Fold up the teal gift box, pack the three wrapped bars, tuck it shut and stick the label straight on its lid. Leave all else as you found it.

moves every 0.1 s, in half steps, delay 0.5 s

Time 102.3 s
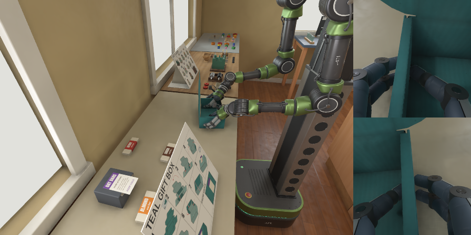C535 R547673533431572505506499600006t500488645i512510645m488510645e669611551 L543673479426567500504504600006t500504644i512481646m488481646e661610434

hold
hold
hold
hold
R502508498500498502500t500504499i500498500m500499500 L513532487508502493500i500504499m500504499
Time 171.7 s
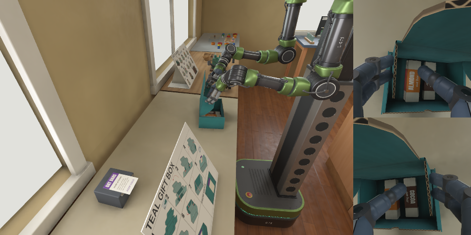C535 R549633525447584488509520598031t500484645i512530647m488533646e666595551 L544632486451584522511481598032t500516645i512468647m488466647e654595438

Rt500502498i500497500m500497500 Lt500497498i500505499m500504499
Rt500506496i500492498m500492499 Lt500493495i500509498m500509498
Rt500511494i500487497m500487498 Lt500488493i500513497m500513498
Rt500510495m500488498
R502498498t500508497i500488498m500490498 Lt500493497i500511498m500509499
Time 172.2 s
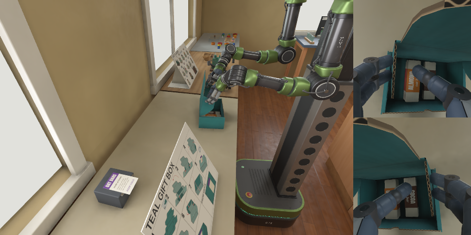C535 R549633525447584488509520598024t500492645i512531646m488534646e666595551 L545633486451584522511481597025t500508646i512467647m488465647e654595438

Ri500489498m500493499 Lt500496499i500510498m500507498
Rt500503499i500489498m500494499 Lt500497500i500510498m500505499
Rt500504499 Lt500497500i500511498m500505499
Ri500489498m500495499 Lt500497499
Lt500496499i500512498m500506499
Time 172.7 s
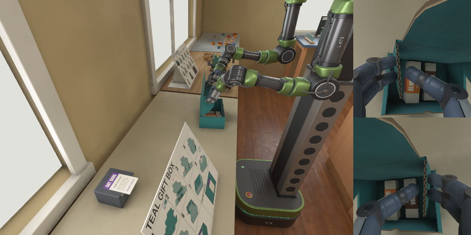C535 R549633525448584488509520598008t500502640i512527646m488526645e666595551 L544633486451584522511481597007t500498639i512472646m488474645e654595438

Rt500505498i500488497m500494499
Lt500495498
Ri500487497 Li500513497m500506499
Rt500505497m500493498 Lt500495497m500507498
Rt500506497 Lt500495497
hold
Lt500494497
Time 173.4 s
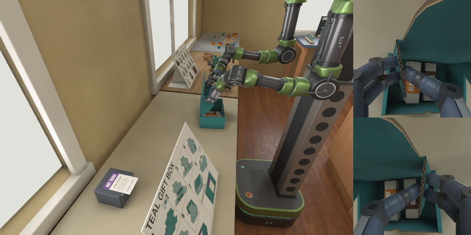C535 R549633525447584488509520598001t500505640i512525646m488522645e666595551 L544633486451584522511481598001t500494640i512474646m488478645e654595438

Ri500486496
hold
R510502499500496504500 L510502499500504504500
R518506501501492510500 L518506497501508508500
R528512502501488514500 L528514492501512514500
R534518504501486518500 L533518490501514518500
R538524503503488520500i500487497 L537524489501512520500
R540528501504492522500 L539528491502508522500
R540532497504496522500 L538532493504504522500t500494496
R538534495502498522500 L536534497504502522500
R534536494502500524500 L534536498504500522500
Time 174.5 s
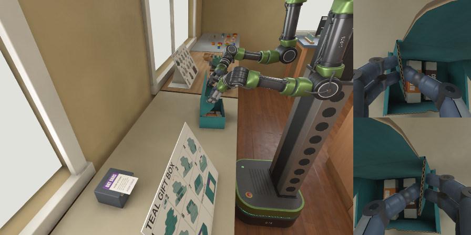C535 R550634525445583487506519598001t500506641i512525646m488522645e669594551 L546633485449583523514481597001t500494640i512474646m488478645e657594438

R532538494502500524500 L532538498504500524500
R528540496502500522500 L528540498504500522500
R526538496501500520500 L524540498503500520500
R520538497501500518500t500507496i500489498 L520538499501500520500
R518536497501500518500 L516536499501502518500
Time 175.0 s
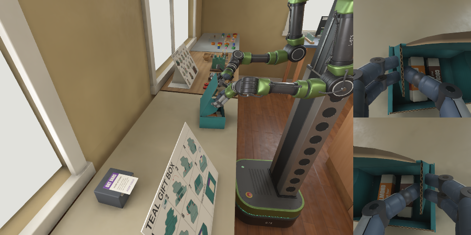C535 R558639525433573485497517599000t500506641i512524646m488522645e681592550 L554639483437573528523483596000t500494640i512476646m488478645e669592436

R514532497501498516500m500494499 L512532501501502516500t500493496i500510499m500506499
R510528497501498514500t500507495 L510528501503502512500
R506520498 L506520502501500508500
hold
hold
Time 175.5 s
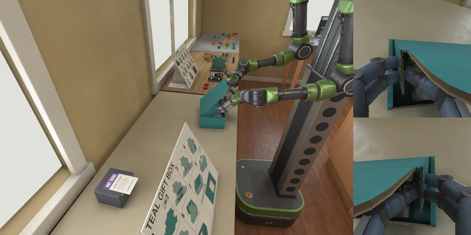C535 R564646524422561487495515599000t500505641i512523646m488522645e689589551 L560646482426561529525485596000t500494640i512476646m488478645e677589434

hold
hold
R502500500t500504498i500494499m500497499
R504500500t500501500i500499500m500499500 Lt500492495
R506498500t500499500i500501500m500501500
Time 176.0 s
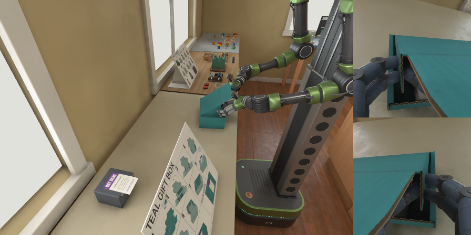C535 R566651524416553487493514599000t500505641i512523646m488522646e690589551 L562651482421554529527487596000t500494641i512476646m488478646e678589434

R508496499t500497500i500503500m500503500
R516490501t500496500i500503500m500504500
R525484506502500500500t500490501i500504500m500504500
R543472515504504496500t500481503i500503500m500504500
R558462530509508491500t500482503m500503500
R566454553517516481500t500487503i500499500m500501500 Lt500491494i500510497m500508498
R564452576524522472500t500493501i500496500m500497500
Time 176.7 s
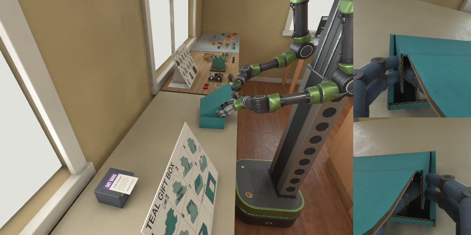C535 R567651524417554486493514599006t500503641i512527647m488525646e691588551 L561651482421553529526487596000t500494640i512476646m488478646e678589434

R544452581525526462500i500494500m500494500
R515454575519524455500t500498500i500493500m500493500
R464458551502520448500i500493500m500493500
R418462528486516443500i500494500m500494500
R384464510474514440500
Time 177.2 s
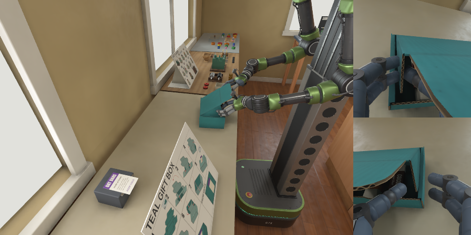C535 R578644531420560495499507600030t500483645i512529647m488530646e701583550 L561651482421554529527487596000t500494640i512477646m488478646e678589434

R374466501470512438500
R373468491466508440500
R378470475462502449500
R400480445460490469500 Lt500490494i500508498
R424492415457482491500
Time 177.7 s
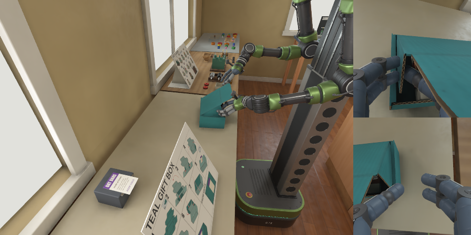C535 R574635542447584507514501599023t500480645i512520647m488520646e696586546 L562651482421554529527487596000t500494640i512477646m488477646e678589434

R454504393458478507500
R478508381463478513500
R501510378471482512500
R520512380476486508500
R537522401484492505500
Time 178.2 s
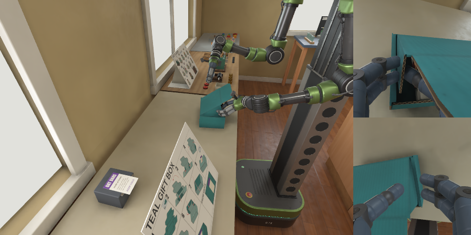C535 R550630536481597483518521596022t500480645i512519647m488519646e650595551 L561651483421554529527487596000t500494640i512477646m488477646e679589434

R547528426490494503500
R551534456
R547534479
R533524492498500502500
Lt500489493i500508499
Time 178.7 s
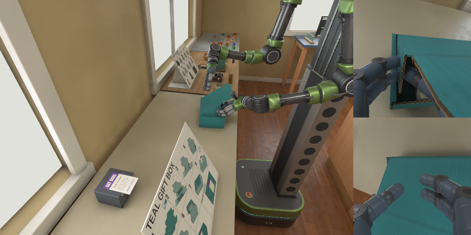C535 R547632510480589458504543590022t500480645i512519647m488519646e644595550 L561651482421554529527487596000t500494641i512477646m488477646e678589434

hold
R502502500 Lt500492495i500506499m500507498
Rm500501501 Lt500495497i500504499m500506499
Lt500493496i500506499m500507499
Rt500504501i500495500m500497501 L502498500t500496498i500503499m500504499
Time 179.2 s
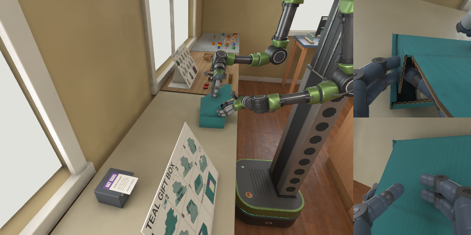C535 R555638502479587455501546589021t500480645i512519647m488519646e653595550 L561651482421554529527487596000t500494641i512477646m488477646e678589434

Lt500499500i500501500m500501500
Rt500502500i500499500m500500501 L504496498t500501500i500499500m500499500
Rt500508497i500494498m500494498 L506494498t500503500i500497500m500497500
Rt500501500i500499500m500499500 L514490497t500504500i500496500m500496500
L526484492t500514502i500494500m500493500
L539474487t500522503i500497500m500496500
Rm500502501 L555466480t500520503i500501500m500499500
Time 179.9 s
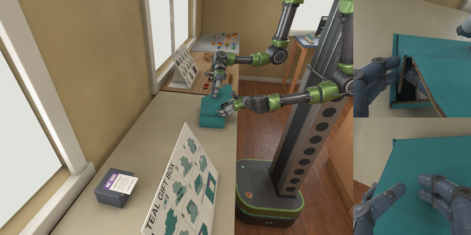C535 R555639502479587455501546589015t500483646i512515647m488515646e653595550 L562651482421554529527487596001t500494641i512476647m488476647e679589434

L569460487496508500500t500514502i500504500m500504500
Rm500502502 L582464500486518501500i500506500m500506500
L592470520476532502500t500504501i500506500m500507500
L595480533466542502500m500507500
R494498500m500503501 L591488534458548503500
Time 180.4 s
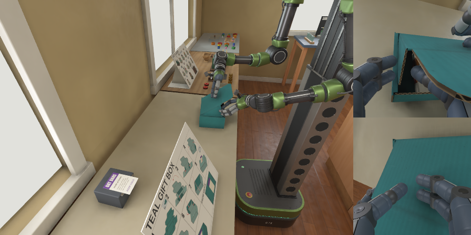C535 R555639502479587455501546589011t500485646i512514647m488513646e653595550 L566648481421554530527487595024t500511644i512471647m488469647e683587434

R480492501 L584492528452548505500
R462486505 L573494515448548508500m500501500
R448486506m500503501 L562492504447546512500
R434496509 L546490495445542518500
R425512515498500500500m500501500 L531488488445538522500
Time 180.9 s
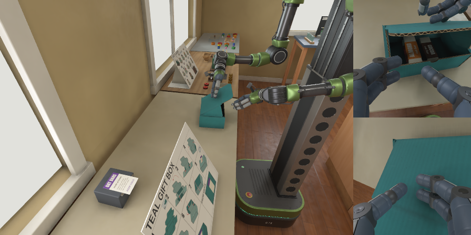C535 R556638502479587455501546589011t500485646i512514647m488512647e653595550 L584641483427558536545501589027t500522645i512478647m488477647e695580429

R417534522m500499499 L511482483444534528500
R418554528496500500500 L493476480446528534500
R424560529496500500500m500499499 L475468484447524542500
R438554526496500500500 L459460491451518548500
R459538519 L446450502454514551500
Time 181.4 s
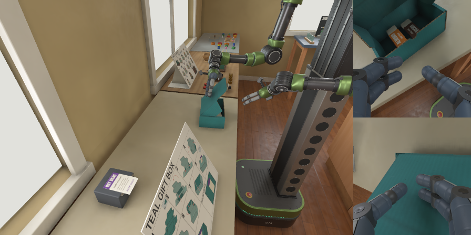C535 R547637503479587455501546589013t500485646i512514647m488516648e645595550 L598640485434566536569533565026t500522646i512479647m488479647e693576410

R481520509 L437440511458508557500
R494506504500500502500 L431428523464504561500
R502500502 L432418537471500566500
L437410551479496568500
L444402564485492569500
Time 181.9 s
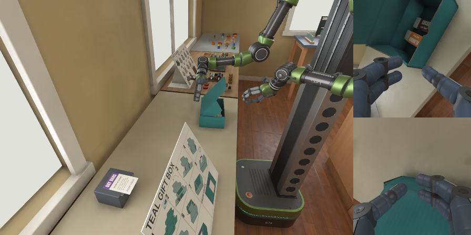C535 R529648509480585452501549587012t500485646i512514647m488514646e626591550 L595634481422558524562574525026t500522646i512479647m488479647e680576396

L457406565490492563500
L470418558494492553500
L485442543497496536500
L496468524499498520500
L501486508
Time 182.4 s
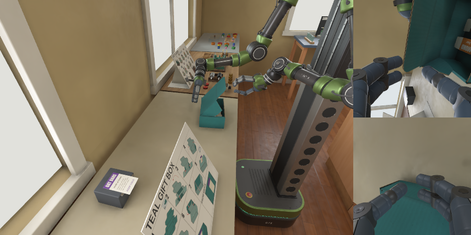C535 R527650510479585452501549587012t500485646i512514647m488514646e623590551 L579617488403521515522597504026t500522646i512479647m488479647e663583398

L502496500
hold
hold
hold
hold
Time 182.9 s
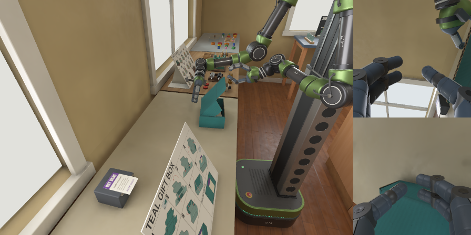C535 R527650510479585452501549587012t500485646i512514647m488514646e623590551 L574602498401492511492600501026t500522646i512479647m488479647e653589408

R507514489500502500500 L498514502500502502500t500495500i500505500m500505500
R513528479500506500500 L494528502500506502500
R518538473500506500500 L490536503500506502500t500495500i500505500m500505500
R518536473500506500500 L488534503500506502500t500497499i500503499m500503499
R517532479 L486530505t500487495i500510497m500510497
R517526487 L484524503t500495498i500504499m500504499
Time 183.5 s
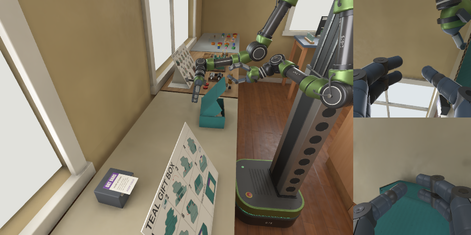C535 R527650510479585452501549587012t500485646i512514647m488514646e623590551 L574602498401491511491600501026t500522646i512479647m488479647e653589408

R512514493 L486518503t500489496i500509497m500509497
L490512503t500506503i500497502m500497502
L498512502t500506503
L506514502i500495502
L512516499
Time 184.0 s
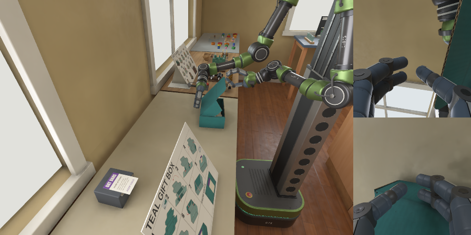C535 R530657504478585453504549587012t500485646i512514647m488514646e625590549 L571609499402490515490599502006t500511643i512488645m488488645e655589409

R502500500 L512518499t500504501
L512518499500500498500t500505502m500499500
Rm500499501 L510518499t500507502
L506518500500500498500t500509503
L502520500t500510503
